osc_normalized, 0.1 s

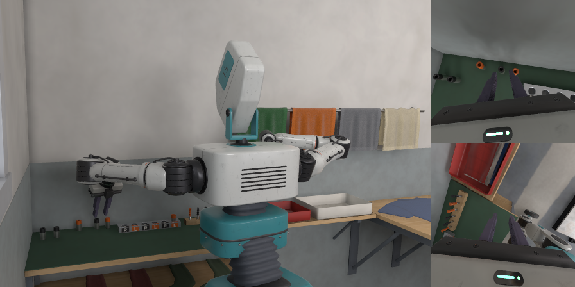R 327 -268 171, 14 -2 -99, -97 -22 -13, 34. L 668 335 80, 46 7 -88, 16 -99 0, 35. Base. Camera -1044 706 609, 87 -48 -13, -48 -88 2

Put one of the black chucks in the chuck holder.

[0.000, 0.000, 0.000, 0.000, 0.000, 0.000, 0.47, 0.025, 0.012, -0.026, 0.000, 0.000, 0.005, 0.46, 0.000, 0.000, 0.000]
